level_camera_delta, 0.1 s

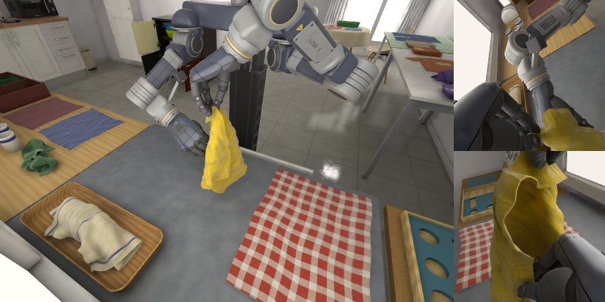R -34 377 485, 63 72 29, 41 1 -91, 0, tips 15 41 126, 20 53 126, 5 48 127, -13 47 121, -27 49 110. L -31 226 435, 0 100 0, 96 0 -27, 0, tips 13 -40 125, 20 -52 126, 4 -50 127, -13 -47 122, -28 -49 109. Base. Camera 1364, 1 64 77, 100 -1 0

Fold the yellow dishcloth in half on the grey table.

R478497506499506508500t502526490i500486495m500492496r500501500l500500500 L494497499500489500500t504475490i500514494m501509496r500499500l500500500
